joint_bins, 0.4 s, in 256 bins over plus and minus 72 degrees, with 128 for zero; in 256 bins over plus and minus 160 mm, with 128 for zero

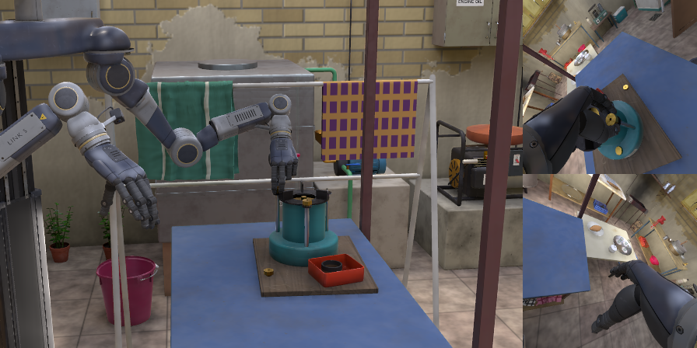R joints 54 56 -66 120 39 -98 40, 463 -203 331, 0 0 -100, 100 0 0, 96, tips 15 -12 123, 21 106 124, 4 106 125, -13 107 122, -28 104 102. L joints 61 46 -16 60 51 -111 -92, 422 494 202, 0 0 -100, -53 85 0, 19, tips 16 -29 125, 24 -62 125, 6 -64 125, -9 -41 57, -22 -41 52. Torso joints 715. Base. Camera 1268 -1162 735, -46 85 -26, 88 48 -1

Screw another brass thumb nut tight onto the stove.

128 128 128 128 128 128 128 255 128 128 128 128 128 128 128 128 128 128 128 128 128 128 128 131 114 132 151 121 142 163 84 127 134 128 128 123 128 128 124 128 128 128 131 128 129 131 128 128 128 128
